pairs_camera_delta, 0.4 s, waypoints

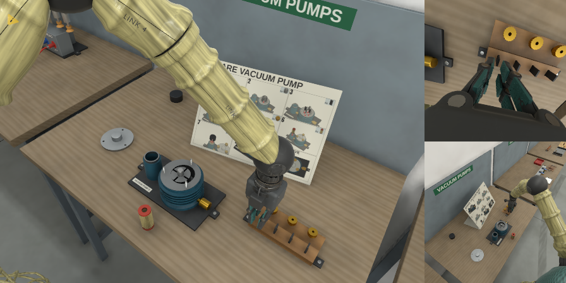R 124 194 808, -2 72 70, 80 43 -42, 16. Base. Camera 1653, 2 -71 -70

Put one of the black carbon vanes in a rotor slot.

position x=+0 y=+7 z=+5 rotation rx=+0.0 ry=+0.0 rz=+0.0 | base forward=+0 left=+0 turn_left=+0.0
